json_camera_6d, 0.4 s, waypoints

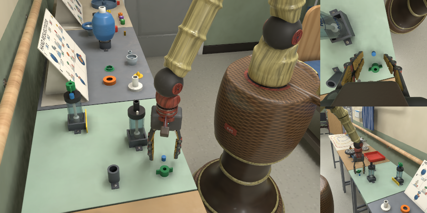R 13 153 977, -4 79 61, 100 5 -1, 67. Camera 759, 4 -79 -61
{"arm": {"position": [0.013, 0.153, 0.977], "rotation": [0.039, -0.606, 0.794, 0.999, 0.054, -0.007], "gripper": 0.067}}

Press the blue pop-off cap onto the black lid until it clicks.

{"arm": {"position": [0.013, 0.168, 0.989], "rotation": [0.038, -0.606, 0.795, 0.998, 0.054, -0.007], "gripper": 0.037}}
